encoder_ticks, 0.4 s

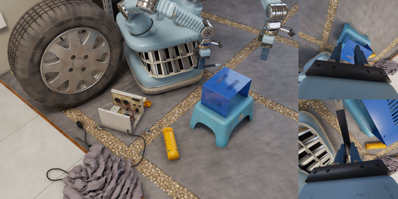R joints -11 59 32 103 121 -59 -5, 439 59 331, 0 -8 -100, 100 -9 0, 17. L joints 24 48 40 65 -49 81 -118, 633 297 468, 0 0 -100, 72 -70 0, 40. Torso joints 115. Camera 1573 -551 1356, -68 19 -71, 32 95 -6
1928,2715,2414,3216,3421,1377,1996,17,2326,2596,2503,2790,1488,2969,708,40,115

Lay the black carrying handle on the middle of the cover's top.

1934,2780,2491,2950,3457,1231,1617,0,2326,2596,2503,2790,1488,2969,708,40,115
